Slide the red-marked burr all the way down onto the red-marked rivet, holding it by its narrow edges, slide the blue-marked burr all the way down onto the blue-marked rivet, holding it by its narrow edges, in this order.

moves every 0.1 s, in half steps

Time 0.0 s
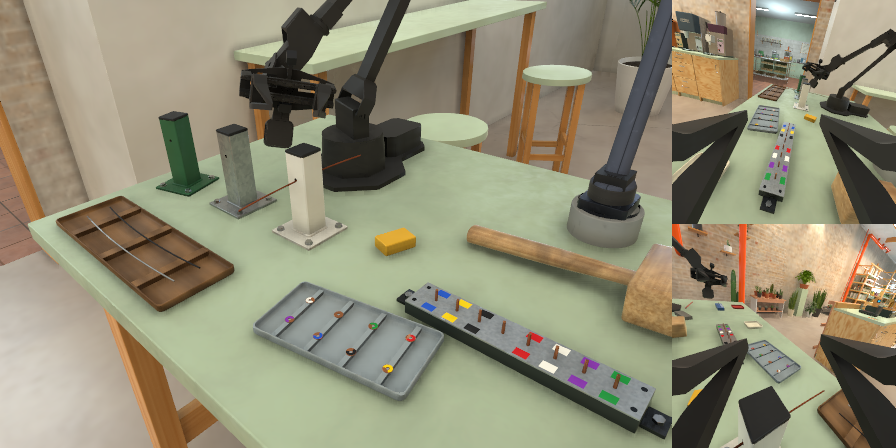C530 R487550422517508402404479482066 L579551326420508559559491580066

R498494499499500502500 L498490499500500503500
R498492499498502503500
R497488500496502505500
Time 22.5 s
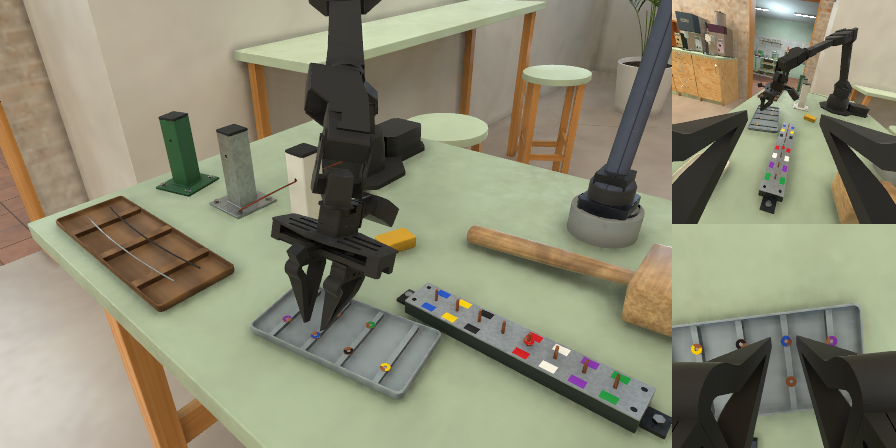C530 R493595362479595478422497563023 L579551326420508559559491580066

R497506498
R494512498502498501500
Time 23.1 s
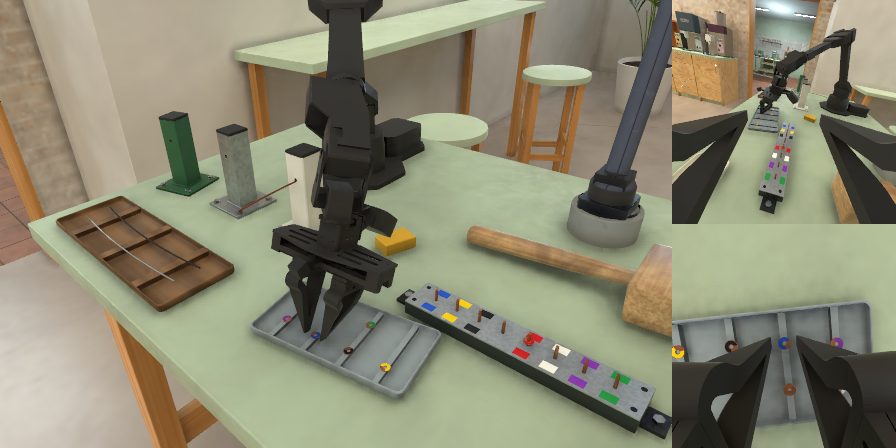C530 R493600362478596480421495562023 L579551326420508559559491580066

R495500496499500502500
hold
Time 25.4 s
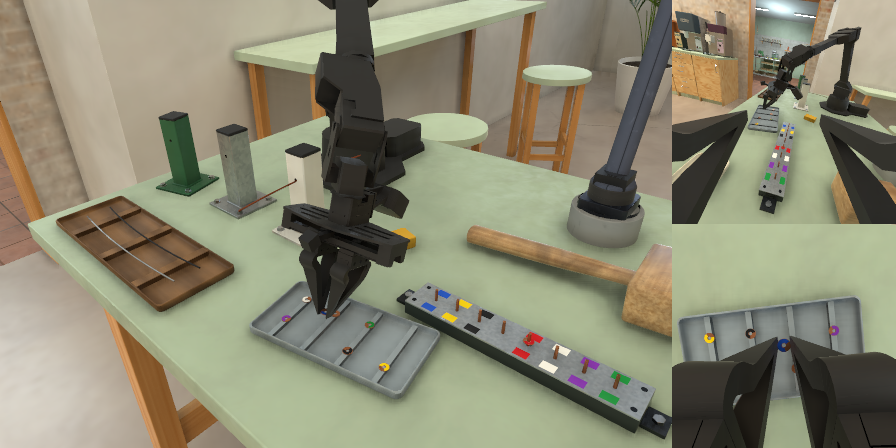C530 R496592363477595477422497563011 L579551326420508559559491580066

R627436526474502495500
R629450530472502496500
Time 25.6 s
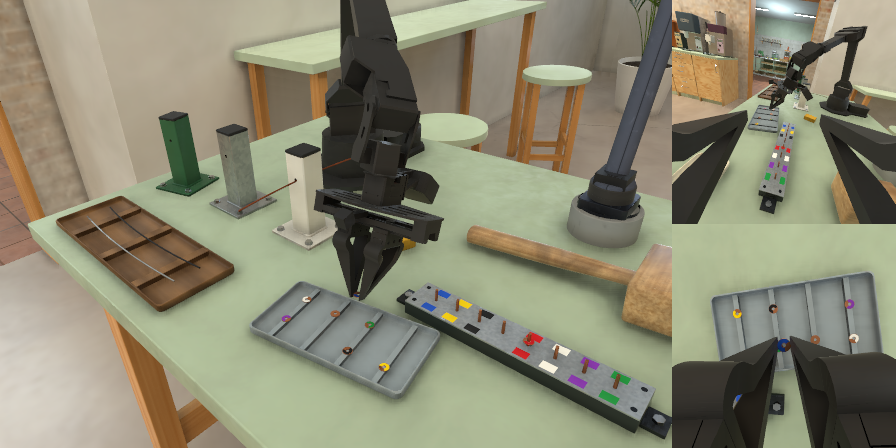C530 R508588366478593471424502564011 L579551326420508559559491580066

R623464531474502495500
R604486529
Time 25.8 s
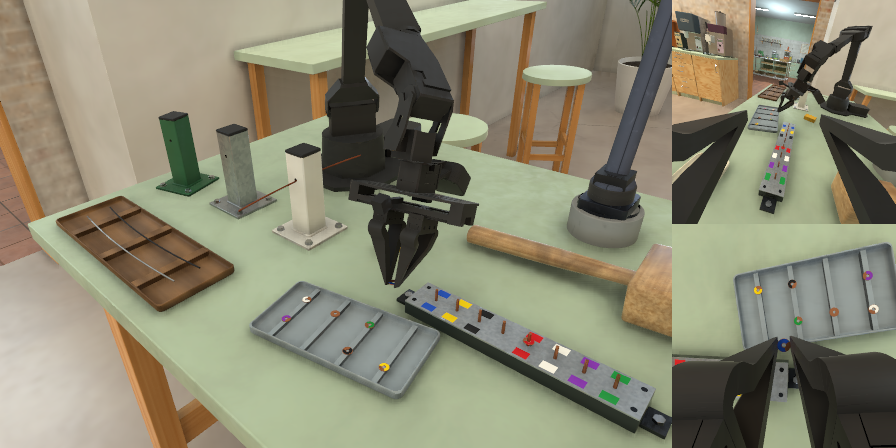C530 R519587369479592466425507565011 L579551326420508559559491580066

R581506523488498499500
R550512514
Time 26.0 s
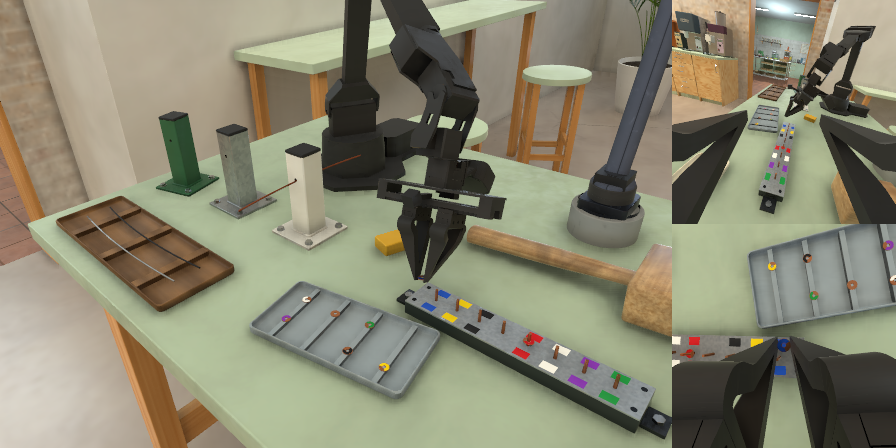C530 R526588372480591463425510565011 L579551326420508559559491580066

R526510505
R513508500
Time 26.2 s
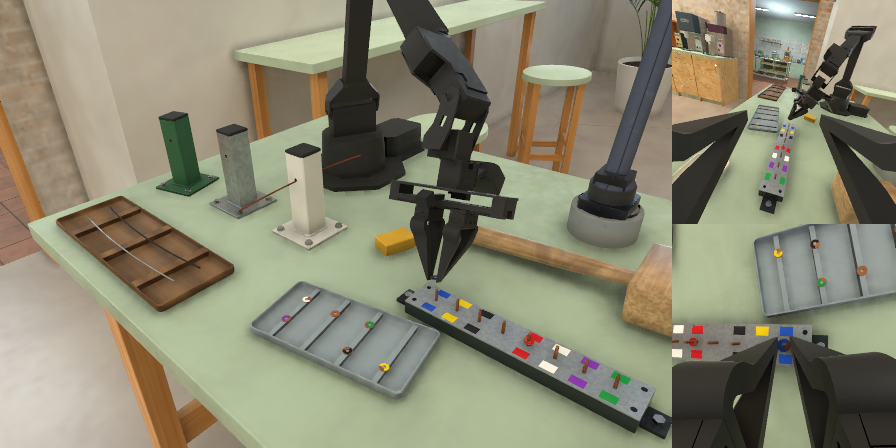C530 R529589373480590462425510565011 L579551326420508559559491580066

R504506498
hold
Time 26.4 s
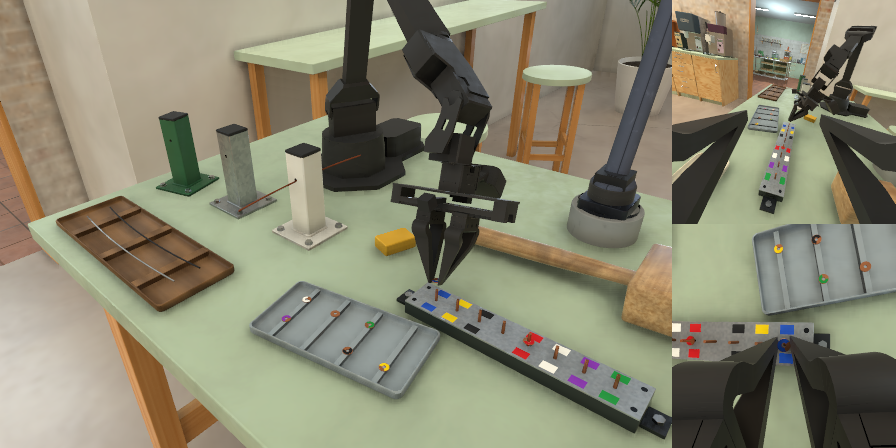C530 R530590373480590462425510565011 L579551326420508559559491580066

hold
hold
R502494497497500500500
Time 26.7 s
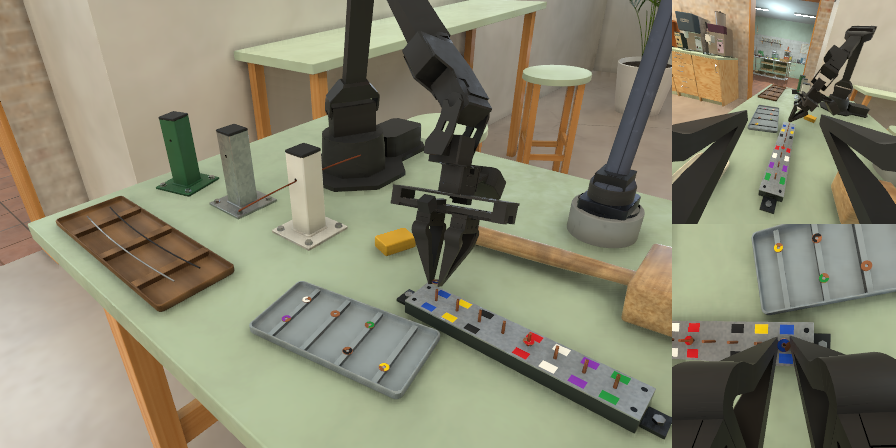C530 R530591373480590462424510565011 L579551326420508559559491580066

hold
hold
hold
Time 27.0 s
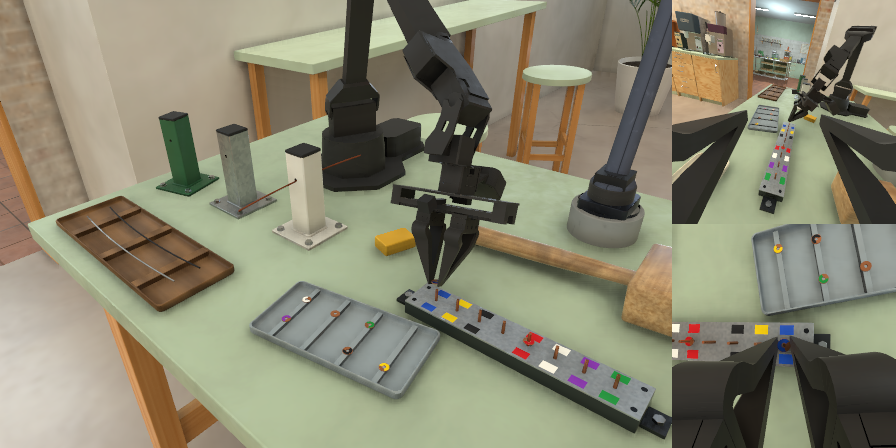C530 R530591373479590462425510565011 L579551326420508559559491580066

R504500498500500500500
R506506499
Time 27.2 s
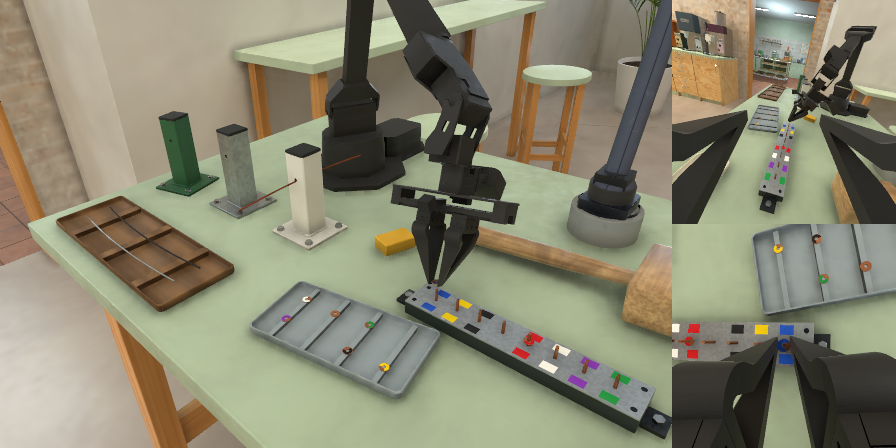C530 R530591373479590462425510565011 L579551326420508559559491580066

R506508499
R506506499500500500500
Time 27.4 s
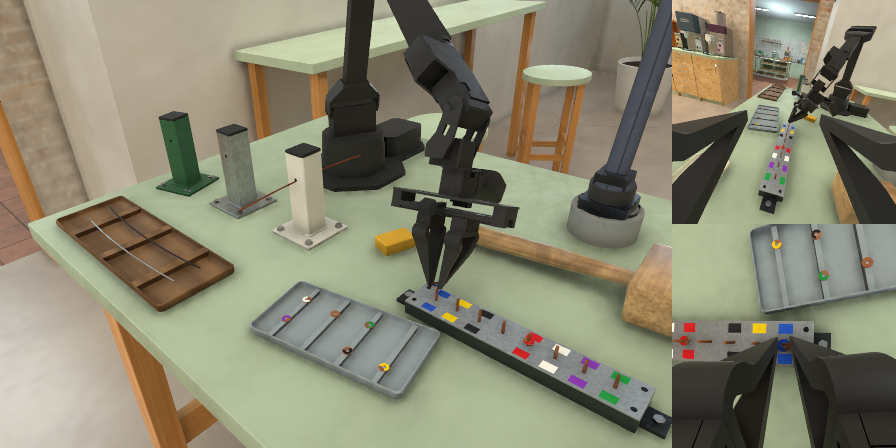C530 R530592373479590463425510565011 L579551326420508559559491580066

R504504498500498500500
hold
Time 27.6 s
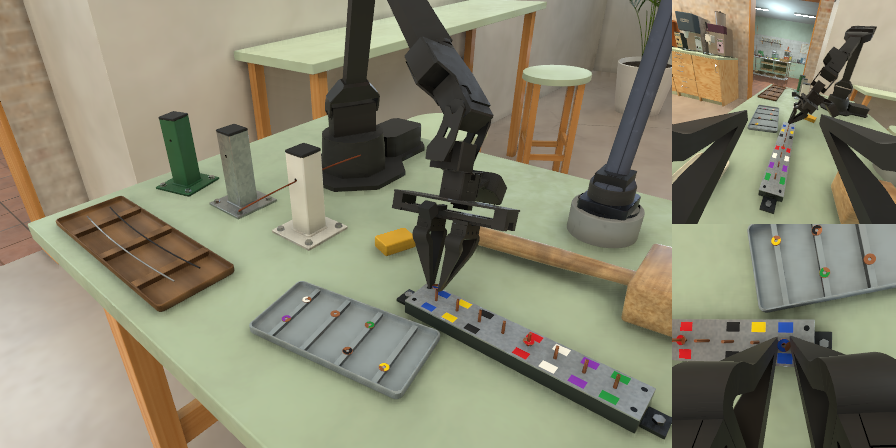C530 R530593373479591463425509565011 L579551326420508559559491580066

R504498498
hold
hold
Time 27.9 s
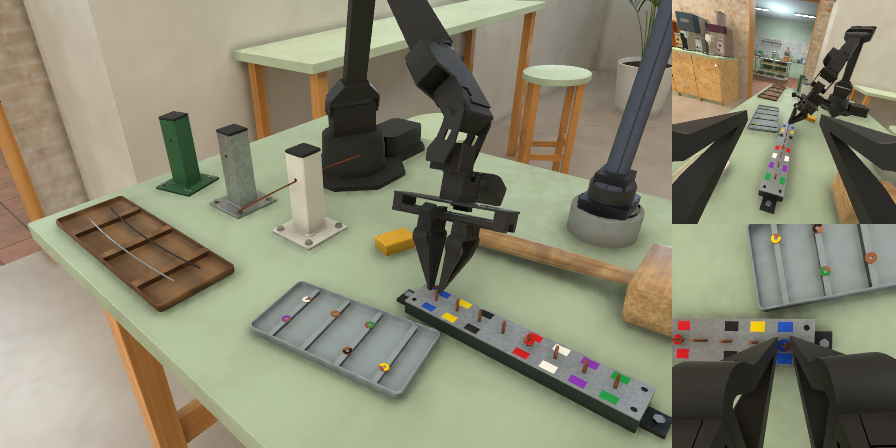C530 R530593373479591463425509565011 L579551326420508559559491580066

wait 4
R502498497
R502498497499498502500
R501498496
R502498494
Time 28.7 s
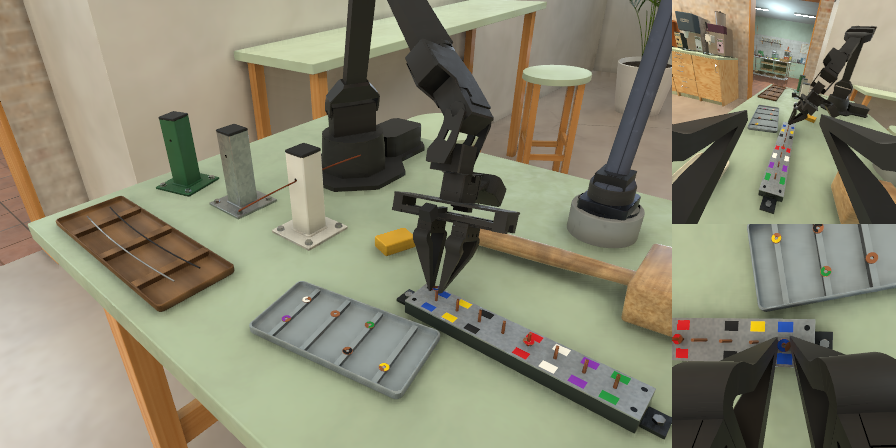C530 R530594373479591463424509565011 L579551326420508559559491580066

R502498494497498500500
hold
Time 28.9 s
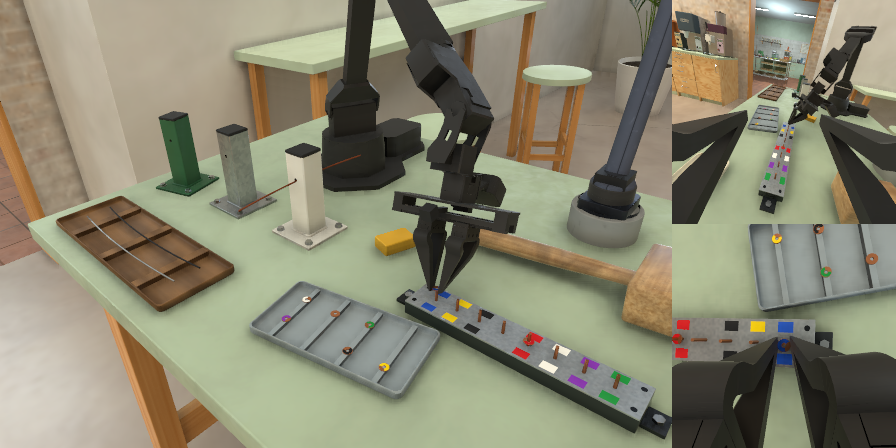C530 R530594373479590463424508565011 L579551326420508559559491580066

R503500492
hold
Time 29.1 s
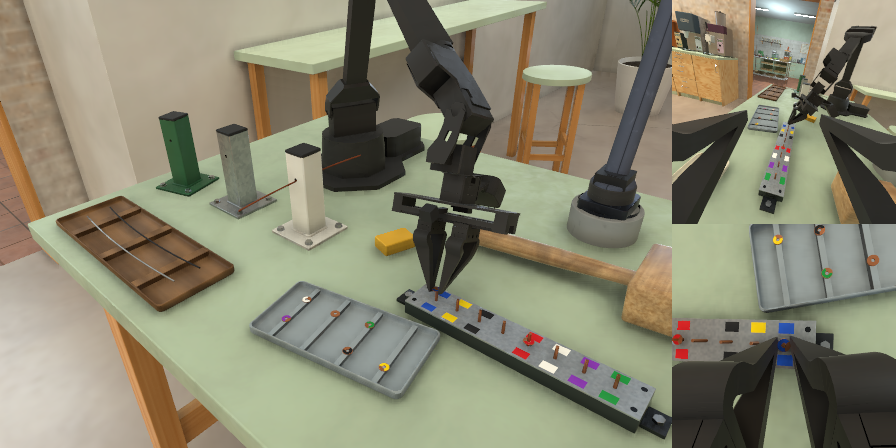C530 R530594373479590463424508564011 L579551326420508559559491580066

R504498495
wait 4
R504494495497498500500
hold
hold
R503494492
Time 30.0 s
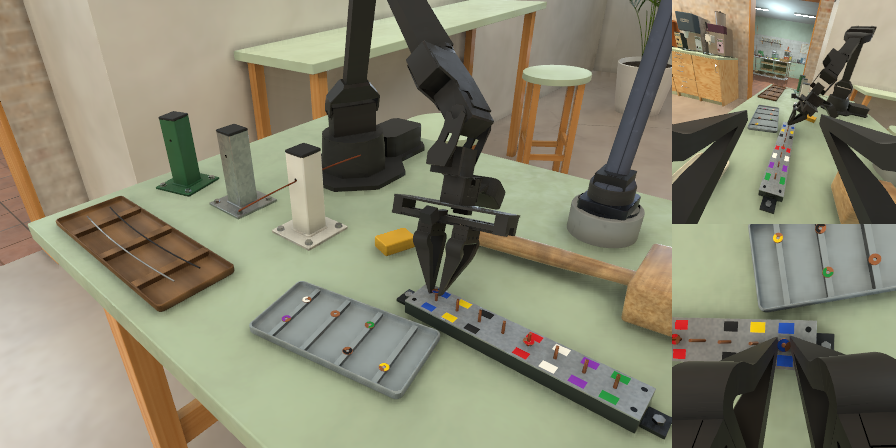C530 R530594373478590463423508564011 L579551326420508559559491580066

hold
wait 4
R501492493500500500500
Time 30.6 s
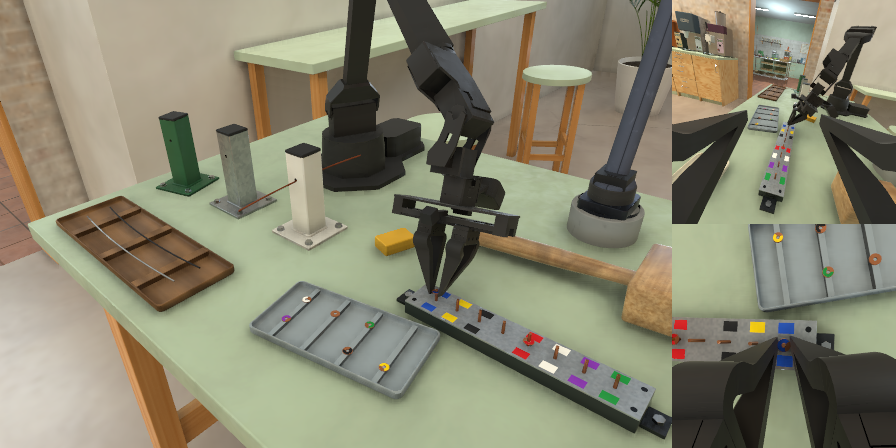C530 R530594373478590463423508564011 L579551326420508559559491580066

R501490493506500502500
R501492493512502501500
